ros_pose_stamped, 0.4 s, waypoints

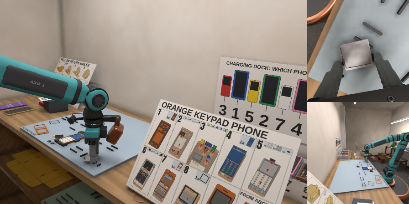R 428 -114 33, 0 0 -100, 76 65 0, 53. Base. Camera -113 -776 496, 77 57 -28, 61 -79 5
pose: {position: {x: 0.4282, y: -0.1139, z: 0.0330}, orientation: {x: -0.416, y: -0.909, z: -0.001, w: 0.001}}
gripper: {position: 0.0530}
base: {forward: 0.0000, left: 0.0000, turn_left: 0.000}

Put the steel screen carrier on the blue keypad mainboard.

pose: {position: {x: 0.4275, y: -0.1139, z: 0.0318}, orientation: {x: -0.416, y: -0.909, z: -0.001, w: 0.001}}
gripper: {position: 0.0500}
base: {forward: 0.0001, left: 0.0000, turn_left: 0.000}
